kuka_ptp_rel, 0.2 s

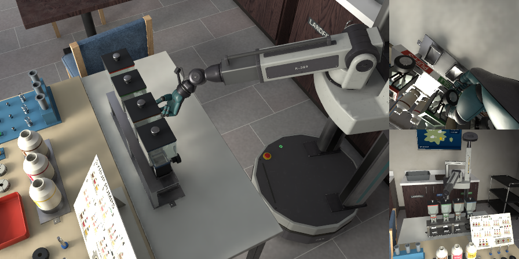R joints 12 74 116 46 -33 122, 804 -70 168, 96 29 0, -1 1 -100, 29, tips 15 25 122, 24 70 123, 6 69 123, -8 29 64, -17 31 56. Torso joints 689. Base. Camera 777 912 1322, -9 -59 -80, -99 16 -1

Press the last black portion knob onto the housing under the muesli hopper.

PTP_REL {A1 0.14, A2 -0.07, A3 -2.8, A4 0.18, A5 -0.05, A6 -0.27}
GRIP(14.5)
SET_thumb({thumb_x 0.0, thumb_y -2.8, thumb_z 2.1})
SET_index({index_x -0.2, index_y 1.1, index_z 0.3})
SET_middle({middle_x 0.1, middle_y 1.0, middle_z 0.0})
